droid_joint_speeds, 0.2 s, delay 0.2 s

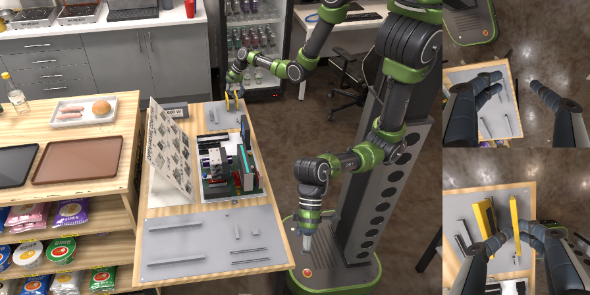R joints 56 13 75 32 -69 117, 397 -604 69, -7 0 -100, -100 0 7, 3, tips 0 -11 145, 12 10 147, -12 10 146. L joints 27 -15 125 -29 -82 -134, 344 414 193, 0 0 -100, 24 97 0, 46, tips 0 32 145, 12 -31 146, -12 -31 147. Torso joints 767. Base. Camera 614 963 1068, -6 -75 -65, -99 11 -4

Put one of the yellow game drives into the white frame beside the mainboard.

[-0.02, -0.03, 0.38, 0.02, -0.41, -0.08, 1.00, 0.000, 0.000, 0.000, 0.000, 0.000, 0.000, 0.000, 0.000, 0.000, 0.00, 0.00, 0.00, 0.00, 0.00, 0.00, 0.64, 0.000, 0.000, 0.000, 0.000, 0.000, 0.000, 0.000, 0.000, 0.000, 0.000, 0.000, 0.000, 0.00]
